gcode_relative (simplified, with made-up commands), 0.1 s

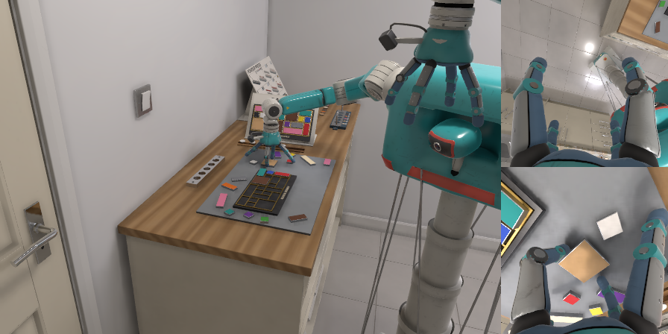R 60 -693 24, 0 0 -100, -87 -49 0, 61, tips 0 -37 123, 96 0 109, 0 37 123, -96 0 109. L 480 58 501, 0 0 -100, 0 -100 0, 126, tips 0 73 123, 73 0 123, 0 -73 123, -73 0 123. Base. Camera 1136 318 695, -62 -65 -43, -73 69 2

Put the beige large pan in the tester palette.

T1 G91 G1 X0.0 Y0.0 Z0.0 A0.0 B0.0 C0.0 S51.3
T1 M100 (middle) 0.0 -1.0 0.0
